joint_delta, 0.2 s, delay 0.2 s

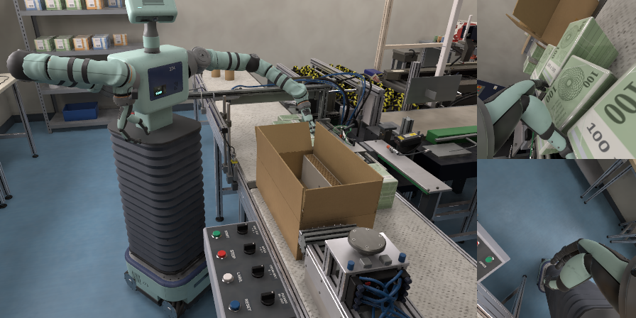R joints 62 111 -51 129 -98 98 -48, 338 -345 335, 37 53 -76, -44 -63 -65, 24, tips 12 21 104, 18 58 105, 3 58 105. L joints 41 79 -62 65 144 -40 -66, 502 525 101, 14 13 -98, -76 64 -3, 81, tips 11 31 89, 18 -109 91, 3 -111 91. Torso joints 319. Base. Camera 1199 -980 780, -54 71 -46, 80 60 0

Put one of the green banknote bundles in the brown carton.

R500502500500501499499499t500500500m501500500 L443507576541523415579500t504501499i504500500m500500500 B500500500
